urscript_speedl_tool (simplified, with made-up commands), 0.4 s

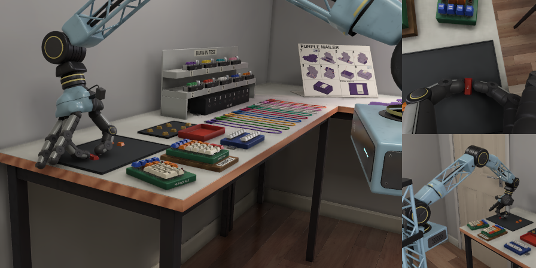R -256 332 1072, 30 92 -24, -65 2 -76, 17, tips 0 -21 157, 30 125 157, 0 19 160, -30 124 157. Camera 340, 1 24 97, 100 -4 0

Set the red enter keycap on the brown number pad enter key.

speedl(in_tool([-0.003, 0.001, 0.008, 0.00, 0.00, 0.00]), a=5)
rq_move(230)
set_thumb([0.000, 0.006, 0.002])
set_index([0.000, 0.000, 0.000])
set_middle([0.000, -0.004, 0.001])
set_ring([0.000, 0.000, 0.000])
